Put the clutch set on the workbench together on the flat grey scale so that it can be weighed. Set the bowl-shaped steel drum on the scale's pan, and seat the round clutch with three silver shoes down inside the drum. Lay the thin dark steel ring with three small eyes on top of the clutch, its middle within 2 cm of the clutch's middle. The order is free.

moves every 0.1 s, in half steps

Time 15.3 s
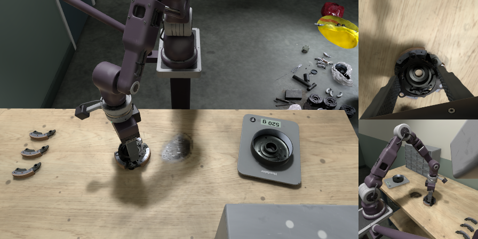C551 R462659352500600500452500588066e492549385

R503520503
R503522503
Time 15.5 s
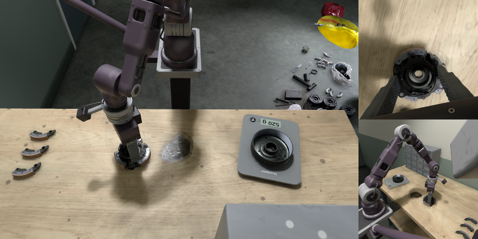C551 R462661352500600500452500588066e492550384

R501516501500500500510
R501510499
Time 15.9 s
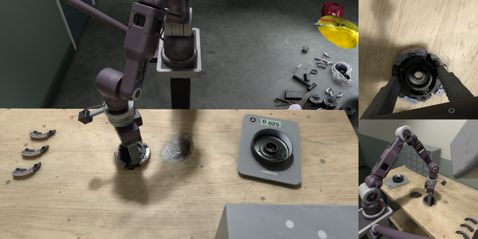C551 R463663352500600500452500588066e492551383

hold
hold
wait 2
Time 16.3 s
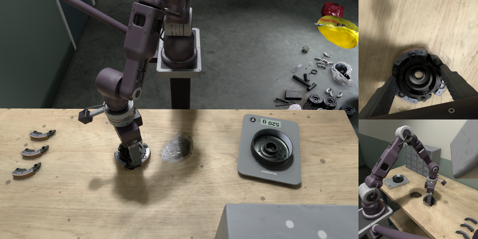C551 R463663352500600500452500588076e492551383

R503488503
R504476504500500500460
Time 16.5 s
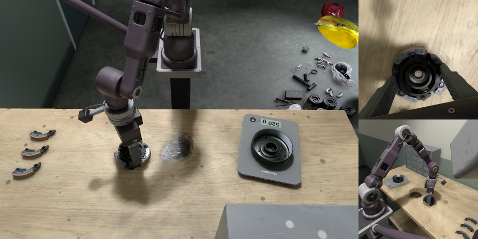C551 R463662352500600500452500588076e492550383

R503478503500500500460
R500492500500500500460
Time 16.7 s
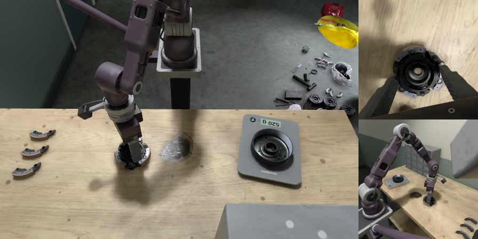C551 R463660353500600500452500588073e493549385

R500500500
R500500500500500500460
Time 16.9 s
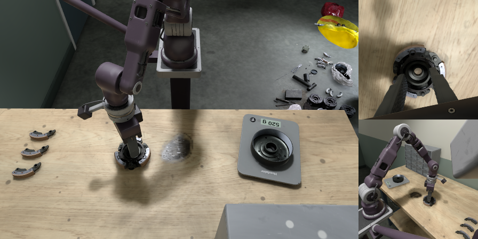C551 R463660353500600500452500588030e493549385

R500500500500500500460
hold
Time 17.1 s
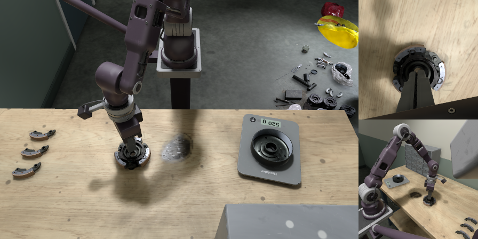C551 R463660353500600500452500588000e493549385

hold
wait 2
R500510500
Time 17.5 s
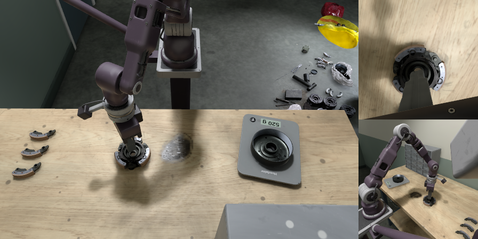C551 R463660353500600500452500588000e493549385

R500520500
R500522500
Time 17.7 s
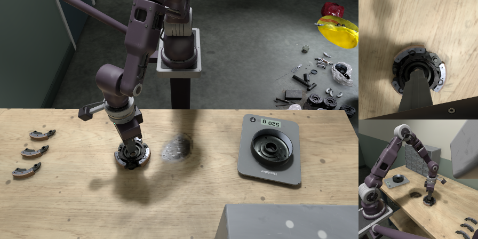C551 R463662353500600500452500588000e492550384

R500520500
R500518500
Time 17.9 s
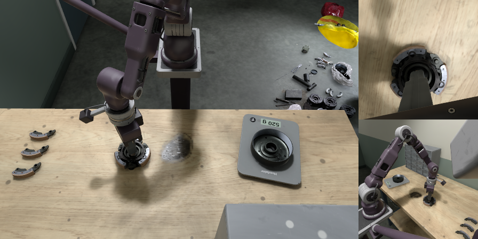C551 R463664353500600500452500588000e492551383

R500516500500500500512
hold
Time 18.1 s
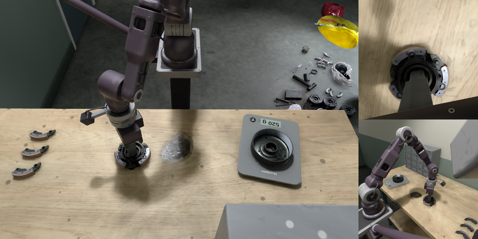C551 R463665352500600500452500588000e492552382

hold
R499500501
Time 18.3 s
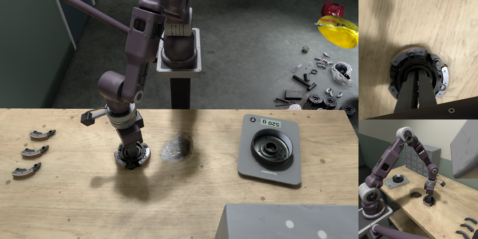C551 R463666352500600500452500588005e492552382

hold
hold
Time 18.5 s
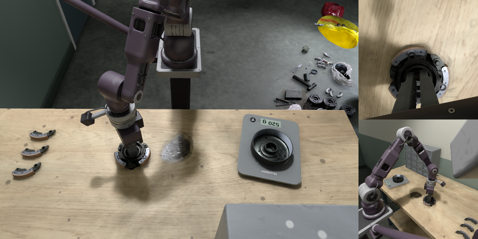C551 R463666353500600500452500588009e491552382

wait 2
R500480500500500500510
R504456499500498500500
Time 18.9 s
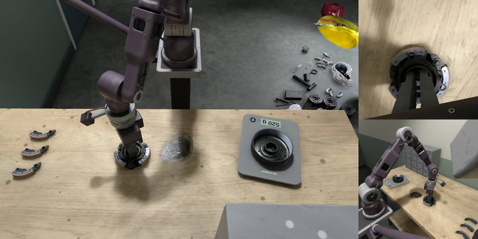C551 R463666353500600500452500588009e492552382

R523426498500492500500
R544412500500488500500
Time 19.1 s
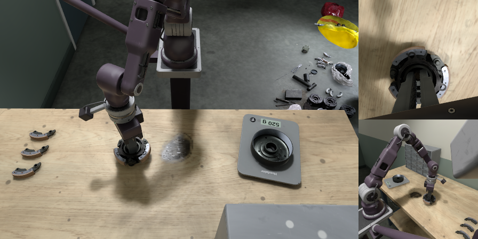C551 R465658353500600500450500587010e494548386

R574420499500484500500
R598440498500482500500
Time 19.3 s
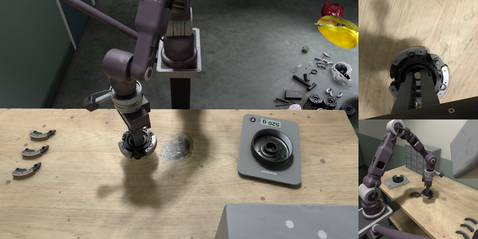C551 R471650353500600500446500584010e498543392

R615466499500480500500
R620482499500478500500
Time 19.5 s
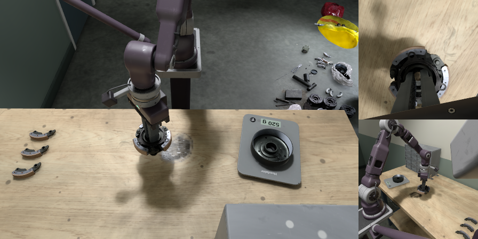C551 R482646352499600500440500580011e504541397

R622494500501478499500
R624496500500476497500
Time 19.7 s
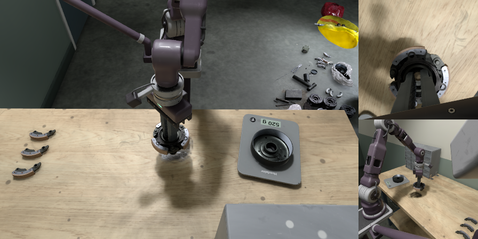C551 R495645352499600500434499575011e509540399

R623498499499476499500
R626498499499474499500
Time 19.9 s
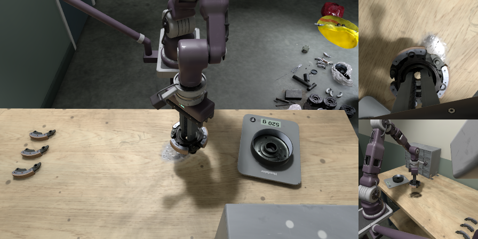C551 R507645352499600500428500569011e513540401

R624498500500476500500
R623496499501476499500
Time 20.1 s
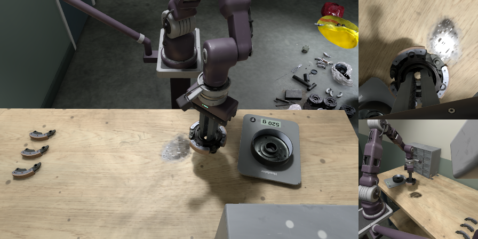C551 R519645352499600500422499563011e518541402

R625498497500478497500
R623498499500480497500
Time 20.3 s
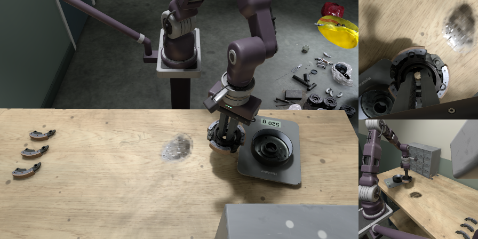C551 R531645352499600500418499557011e523542402

R623498499499480499500
R622500500499482499500
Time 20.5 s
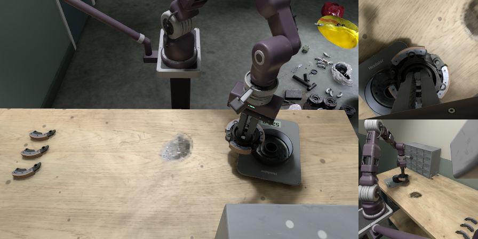C551 R544645352499600500414499551011e529545402

R606510498500486497500
R586520498500490497500
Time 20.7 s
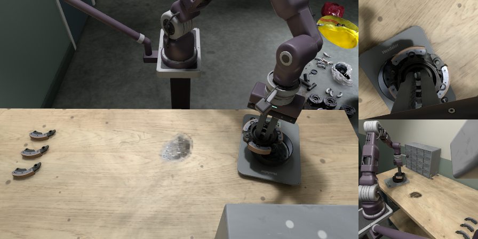C551 R555646352500600500411500546011e534548401

R552526497
R526528498
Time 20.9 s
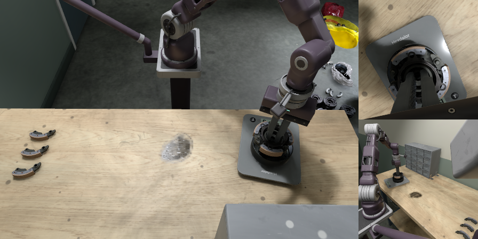C551 R560648352500600500410500544011e538550400

hold
R500504500
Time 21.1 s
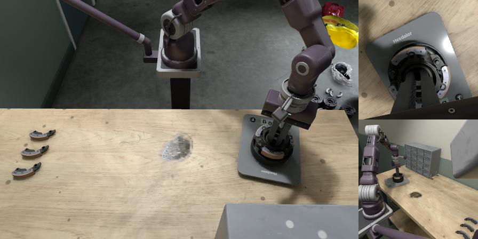C551 R562652352500600500410500544011e539552399

R500496500500500500500
hold
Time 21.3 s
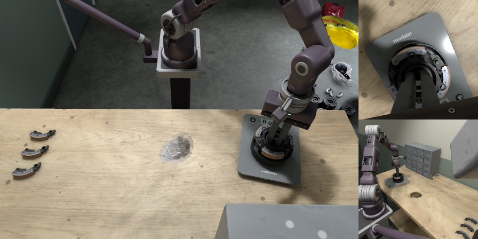C551 R562652352500600500410500544011e539552399

hold
R499500499
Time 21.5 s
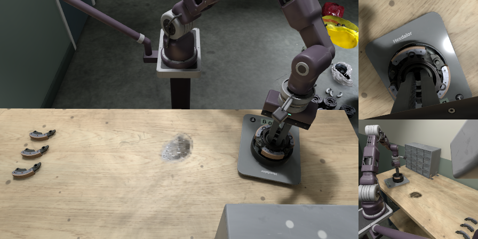C551 R562652352500600500410500544011e539552399

R500502500
R499504501500496500500
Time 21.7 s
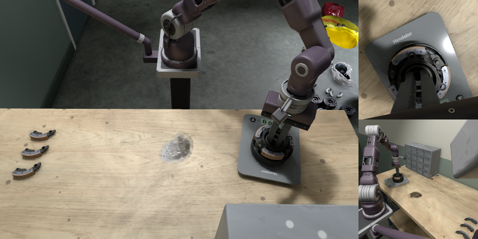C551 R562652352500600500410500544011e539552399

R500504503500490500500
R499504501500482500500
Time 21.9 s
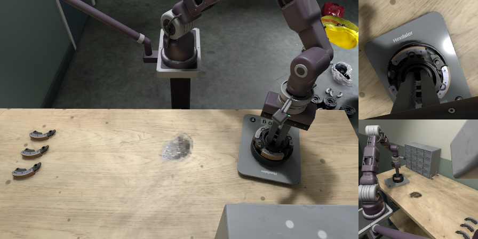C551 R562653352500600500408500540011e539552399

R500502500500474500500
R499500499500468500500
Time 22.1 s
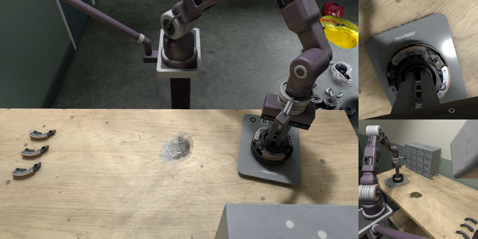C551 R562654352500600500405500531011e538552398

R500500500500466500500
R500502500500468500500
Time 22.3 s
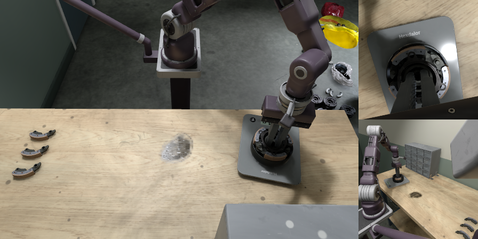C551 R562654352500600500402500519011e538552397

R500502500500470500500
R500502500500476500500
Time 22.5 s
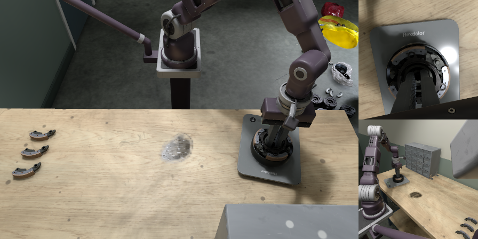C551 R562655352500600500400500509011e537552397

R500502500500484500500
R500504500500492500500
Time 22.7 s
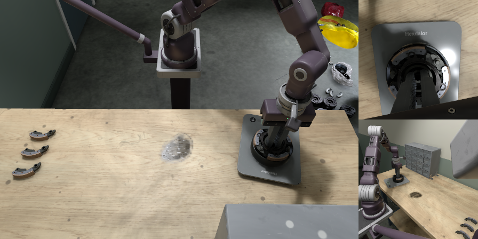C551 R562655352500600500400500505011e537552396

R500506500
R500504500
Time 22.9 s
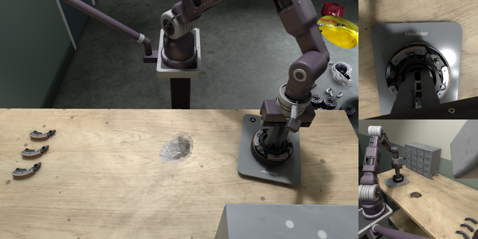C551 R562656352500600500400500504011e537552396

R500500500
hold
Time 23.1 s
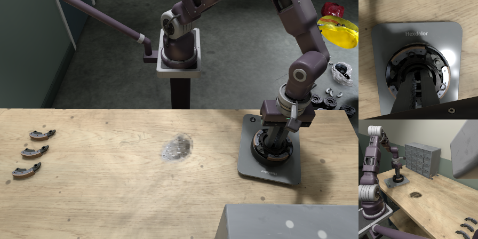C551 R562656352500600500400500504011e537552396

hold
hold
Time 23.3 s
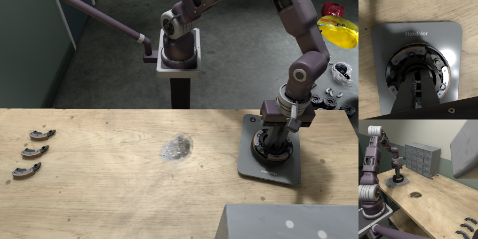C551 R562656352500600500400500504011e537552396

hold
hold
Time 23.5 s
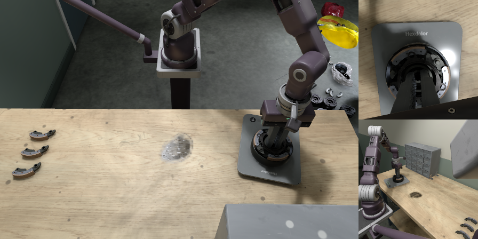C551 R562656352500600500400500504011e537552396

R500500500500500500495
R500500500500500500495
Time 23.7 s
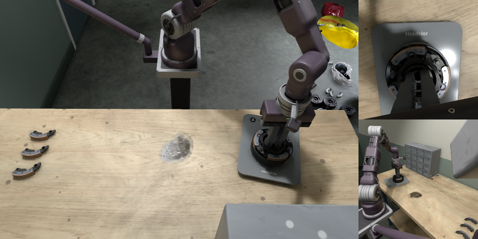C551 R562656352500600500400500504011e537552396

R500500500500500500495
R500500500500500500493
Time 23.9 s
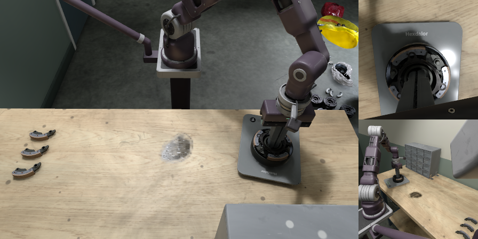C551 R562656352500600500400500504002e537552396

hold
R499490501
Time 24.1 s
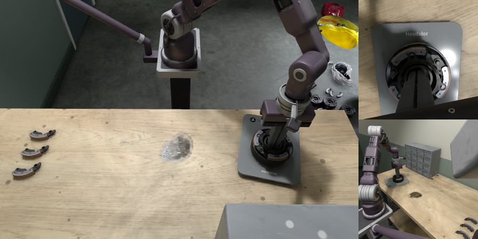C551 R562656352500600500400500504000e537552396

R499474501500500500540
R501452501500500500540
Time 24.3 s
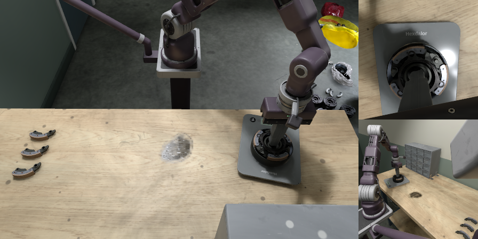C551 R562654352500600499400500504000e536551397

R501432504500500500540
R503424511500500500540
